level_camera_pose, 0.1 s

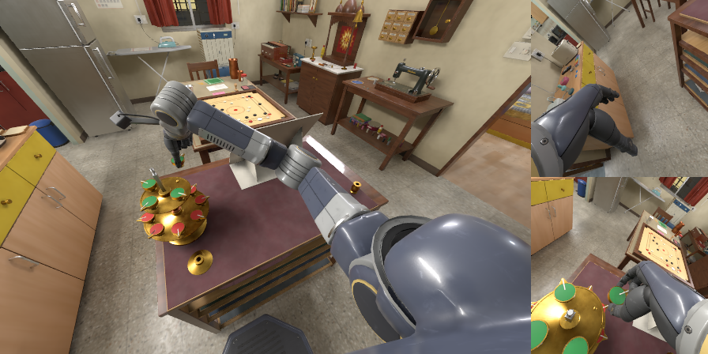R -274 349 430, -16 98 -7, -44 -1 90, 22, tips 15 21 124, 15 70 126, 7 45 63, -11 42 56, -22 42 51. L -669 462 44, 0 100 0, 50 0 -87, 96, tips 15 12 123, 21 -106 124, 4 -106 125, -13 -107 122, -28 -104 102. Base. Head -25 45. Camera 1445, 0 71 71, 100 0 0
R431587357484598493456499590022t500500500i500500500m500500500r500500500l500500500 L333616261500600500550500413096t500500500i500500500m500500500r500500500l500500500 B500500500 E500500

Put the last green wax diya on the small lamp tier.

R430589349484598493456500590007t501514497i501487497l501499500
